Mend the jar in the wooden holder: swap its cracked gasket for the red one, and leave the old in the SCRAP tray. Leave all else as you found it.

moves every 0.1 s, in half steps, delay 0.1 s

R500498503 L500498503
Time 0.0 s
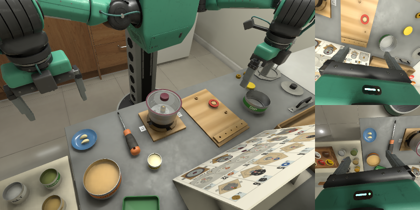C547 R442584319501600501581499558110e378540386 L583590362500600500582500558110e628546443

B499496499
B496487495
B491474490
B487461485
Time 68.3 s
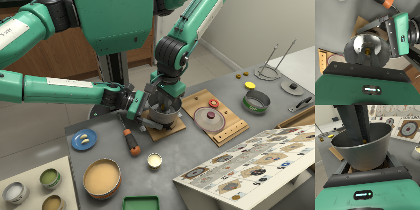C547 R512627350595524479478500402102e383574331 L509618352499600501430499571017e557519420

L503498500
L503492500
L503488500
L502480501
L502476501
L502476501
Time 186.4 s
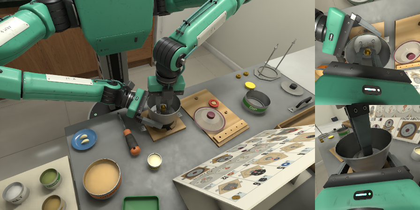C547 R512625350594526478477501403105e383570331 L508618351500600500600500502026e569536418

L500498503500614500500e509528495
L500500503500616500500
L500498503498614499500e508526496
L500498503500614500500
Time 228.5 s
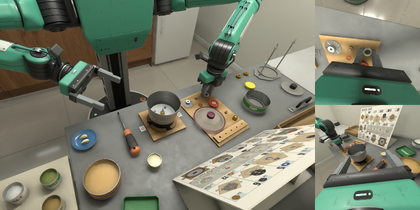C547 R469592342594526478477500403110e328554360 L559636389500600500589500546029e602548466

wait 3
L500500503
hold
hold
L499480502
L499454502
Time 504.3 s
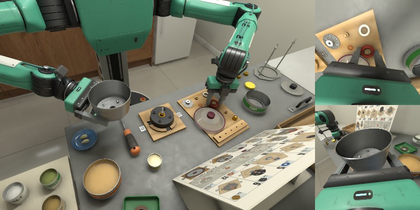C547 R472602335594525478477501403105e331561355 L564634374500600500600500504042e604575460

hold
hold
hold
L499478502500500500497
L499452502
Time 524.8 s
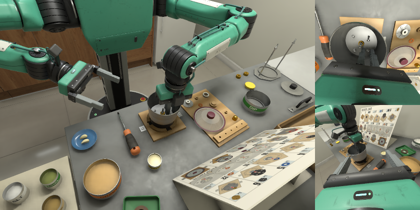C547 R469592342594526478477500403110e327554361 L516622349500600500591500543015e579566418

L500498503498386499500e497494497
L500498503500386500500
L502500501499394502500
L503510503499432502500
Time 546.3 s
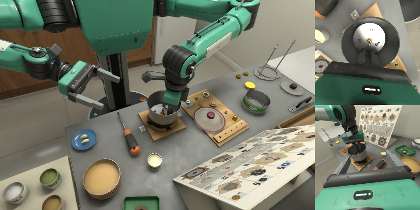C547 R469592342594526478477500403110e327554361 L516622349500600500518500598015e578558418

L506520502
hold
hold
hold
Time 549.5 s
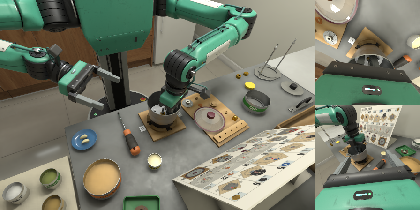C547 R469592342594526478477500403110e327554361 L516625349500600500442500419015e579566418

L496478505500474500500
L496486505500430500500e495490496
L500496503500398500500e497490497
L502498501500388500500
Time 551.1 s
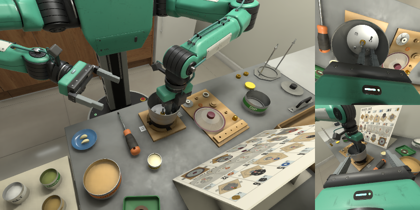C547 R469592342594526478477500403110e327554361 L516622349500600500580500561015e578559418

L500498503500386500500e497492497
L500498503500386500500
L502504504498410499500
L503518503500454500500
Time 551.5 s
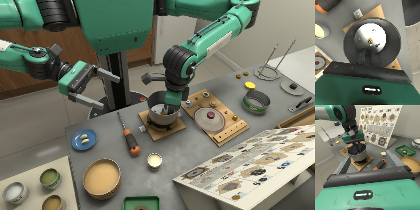C547 R469592342594526478477500403110e327554360 L516622349500600500510500599015e578556418

L504518501
L504510501
hold
hold
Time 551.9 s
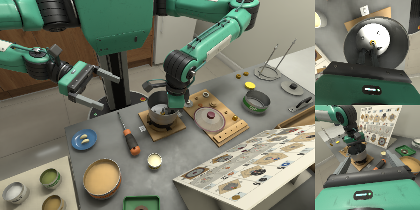C547 R469592342594526478477500403110e327554360 L516626349500600500499500600015e578558418

L500498503
L500498503498500499485
Le497492500
hold
hold
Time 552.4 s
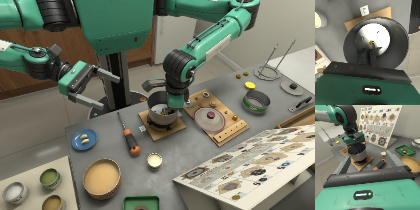C547 R469592342594526478477500403110e327554361 L516625349500600500499500600008e578557418

L500498503500524500500
L500498503500570500500
L500498503500602500500e503512500
L500498503500612500500
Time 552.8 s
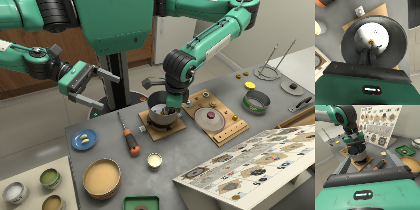C547 R469592342594526478477500403110e327554361 L516626349500600500521500598008e578558418

L500498503502614501500
L500498503502614501500e498512496
L502498501500614500500
L503498503500614500500
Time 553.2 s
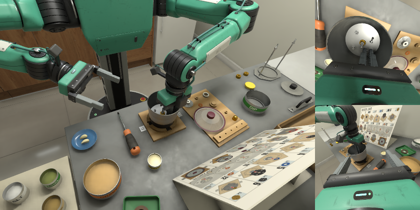C547 R469592342594526478477500403110e327554361 L516626349500600500586500550008e578560418

L502498504500616500500e500512497
L502498504500616500500
L502498504500616500500e500502500
L502498504500614500500
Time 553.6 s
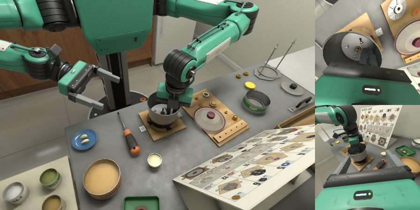C547 R469592342594526478477500403110e327554360 L516626349500600500595500469008e579562418

L502498504500614500500
L502498504500616500500e497512495
L502498504500614500500
L502498504501614498500e498502499
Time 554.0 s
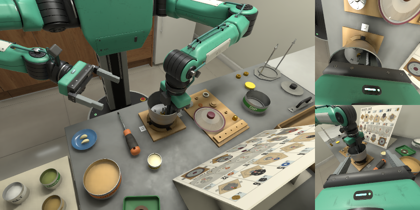C547 R469592342594526478477500403110e327554361 L516626349500600500541500409008e579564418

L502498504501614498500
L502498504500616500500
L503498503500590500510
L503498503500546500507e498498499
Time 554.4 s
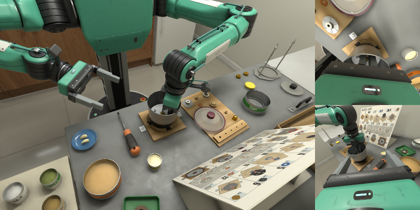C547 R469592342594526478477500403110e327554361 L516626349500600500460500409008e579565418

L500498503
hold
L499492502
L497480503
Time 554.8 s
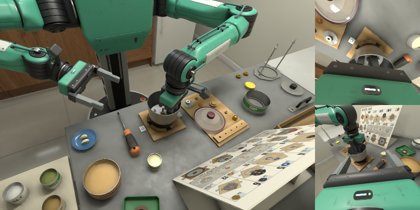C547 R469592342594526478477500403110e327554361 L516626349500600500442500419015e579565418

L496476505500474500500
L497486503500430500500
L500496503500398500500e497494497
L500500503500388500500
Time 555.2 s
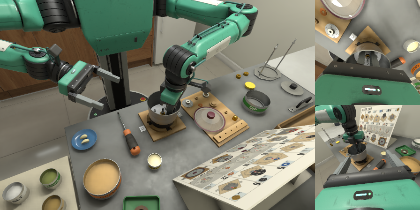C547 R469592342594526478477500403110e327554361 L516622349500600500453500411015e579563418

L500498503500386500500e497494497
L500498503500386500500
L500498503500386500500e497492497
L500498503500384500500
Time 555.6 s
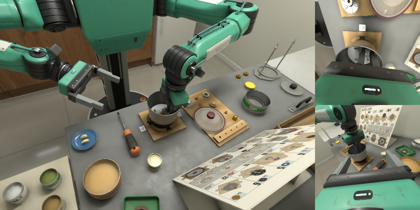C547 R469592342594526478477500403110e327554361 L516622349500600500542500409015e579562418

L500498503500384500500e499486502
L502500501500386500500
L502498501500386500500
L500498503500386500500e499490502
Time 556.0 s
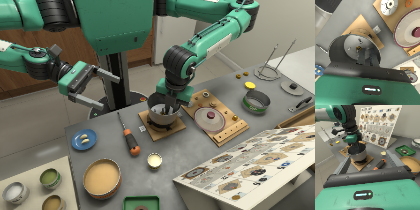C547 R469592342594526478477500403110e327555361 L516622349500600500596500471015e578559418

L502498504500386500500
L500496503498386499500
L500498503500386500500e497492497
L500498503500384500500
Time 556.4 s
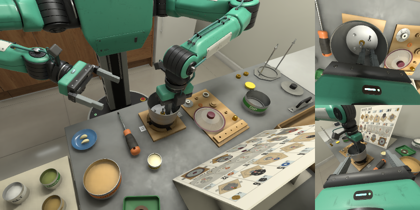C547 R469592342594526478477500403110e327554361 L516622349500600500586500552015e578557419

L502498501500386500500e496486499
L500498503498386499500
L502504501498410499500
L503518503499456502500
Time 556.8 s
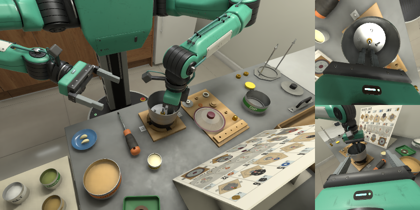C547 R469592342594526478477500403110e327555361 L516622349500600500519500598015e577554419

L504520501499488502500
L503510503
hold
L500498503
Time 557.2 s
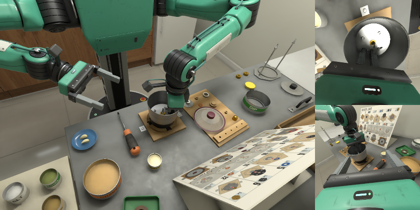C547 R469592342594526478477500403110e327554361 L516626349500600500499500600015e578556419

hold
L502498501500500500485
hold
L500498503
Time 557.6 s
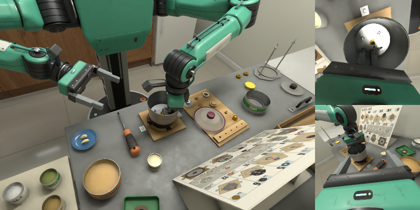C547 R469592342594526478477500403110e327554361 L516626349500600500499500600015e578556419

hold
L500498503500524500500
L500498503500570500500e498508496
L500498503500602500500
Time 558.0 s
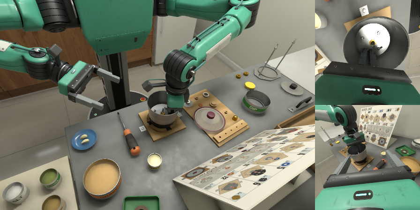C547 R469592342594526478477500403110e327554361 L516626349500600500501500600008e578556418

L500498503500612500500e500512497
L500498503500614500500
L502498504500614500500e500512497
L502498504500614500500
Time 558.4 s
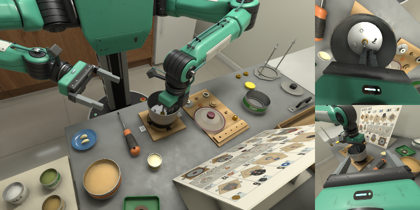C547 R469592342594526478477500403110e327554361 L516626349500600500574500567008e578559418

L502498504500616500500e498510496
L502498504502616501500
L502498504502614501500e498512496
L502498504500614500500
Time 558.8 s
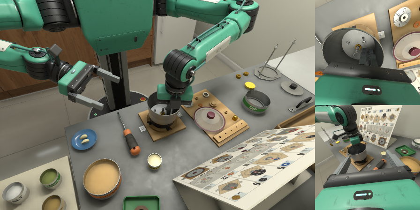C547 R469592342594526478477500403110e327554360 L516626349500600500599500490008e579561418

L500498503500614500500e498504499
L500498503500616500500
L503498503500616500500
L503498503500614500500e498512496
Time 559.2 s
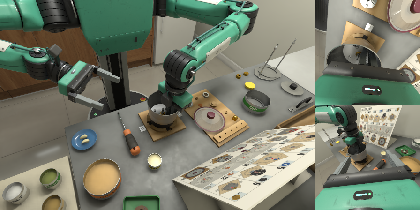C547 R469592342594526478477500403110e327555361 L516626349500600500559500419008e579562418

L502498504500614500500
L502498504500614500500e498502499
L502498504500614500500
L502498501500590500510
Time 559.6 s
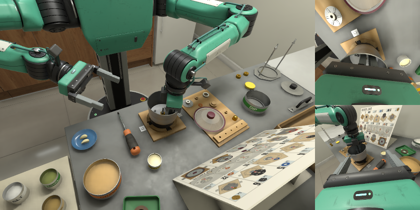C547 R469592342594526478477500403110e327554361 L516626349500600500480500402008e579564418

L502498501500546500507
hold
hold
L500492503
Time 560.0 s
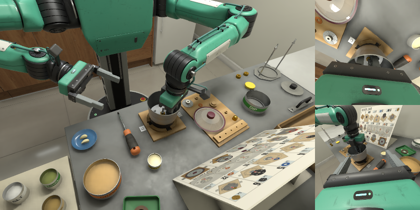C547 R469592342594526478477500403110e327554361 L516626349500600501442500419018e579565418

L498480506
L496476505498474499500
L497486503500430500500e495488496
L500496503500398500500e495488496
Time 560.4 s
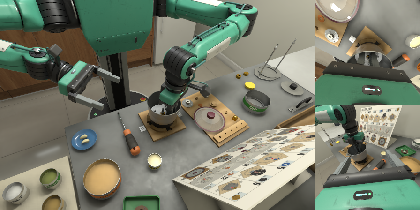C547 R469592342594526478477500403110e327555361 L516623349500600500444500417015e579563418

L500498503500386500500
L500498503500386500500e497494497
L500498503500386500500
L500498503500386500500e499488502
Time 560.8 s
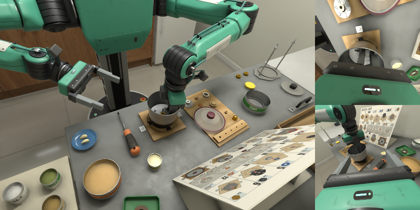C547 R469592342594526478477500403110e327554361 L516622349500600501523501403015e578561418

L500500503500386500500
L500498503500386500500
L500498503500386500500e497494497
L502498501500384500500
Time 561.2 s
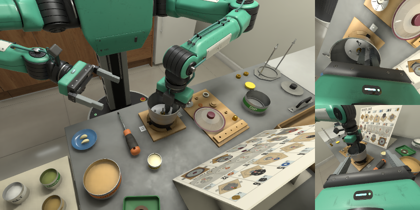C547 R469592342594526478477500403110e327554361 L515622349500600500587500452015e578559418

L502498501498386499500e497486500
L500498503500386500500
L500496503500386500500e497488500
L500498503500386500500
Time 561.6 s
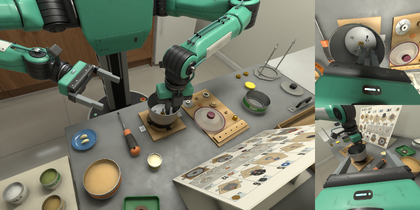C547 R469592342594526478477500403110e327554361 L516622349500600500594500533015e578557418

L500498503500384500500e496486499
L500500503499384502500
L500498503498386499500
L503504503500412500500e497490500
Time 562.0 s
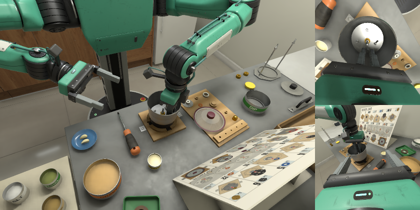C547 R469592342594526478477500403110e327554361 L516622349500600500548500588015e577554419

L504516501500456500500
L504520501
L503512503
hold
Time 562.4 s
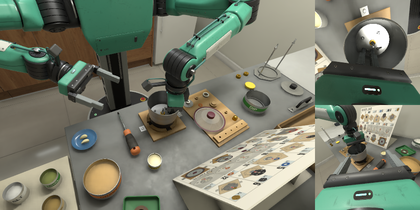C547 R469592342594526478477500403110e327554361 L516625349500600500499500600015e577553418

hold
hold
L500498503500500500485
hold
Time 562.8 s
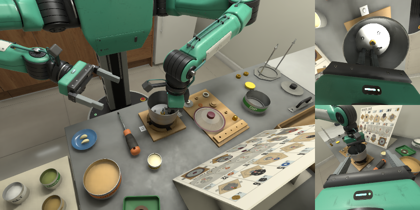C547 R469592342594526478477500403110e327554361 L516626349500600500499500600013e577554418

hold
hold
L500498503500524500500
L500498503499568502500
L500498503499602502500e504514501
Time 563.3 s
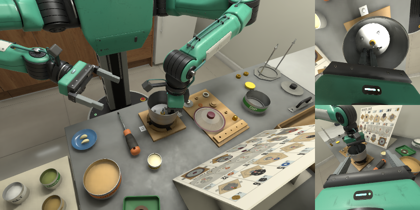C547 R469592342594526478477500403110e327554361 L516626349500600500506500600008e577554418

L500498503500612500500
L500498503500614500500
L500498503500616500500e501512498
L500498503500614500500
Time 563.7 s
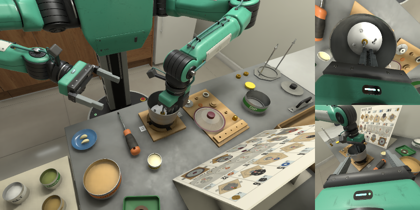C547 R469592342594526478477500403110e327554361 L516626349500600500574500567008e578557419

L502498504500616500500
L502500504502616501500e500512497
L502498504502614501500
L502500504500614500500
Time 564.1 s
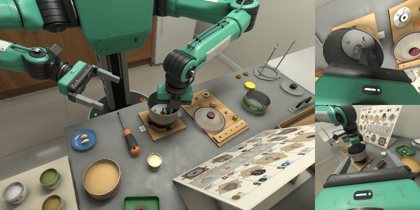C547 R469592342594526478477500403110e327554361 L516626349500600500599500490008e578559419

L500500503500614500500e500514497
L502500504500616500500
L502500504501618498500e497512495
L502500504500616500500
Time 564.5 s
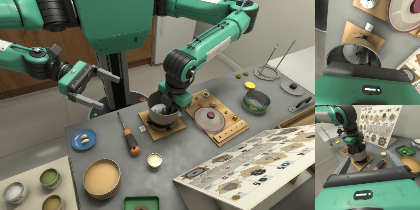C547 R469592342594526478477500403110e327554361 L516625349500600500560500420008e579561418

L500500503502616501500e497510495
L500500503502616501500
L499500504500616500500e498504499
L500500506500590500510
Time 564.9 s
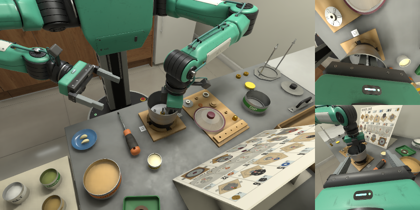C547 R469592342594526478477500403110e327554360 L516625349500600500490500401007e579563418

L502500504500546500507
hold
hold
L500492503
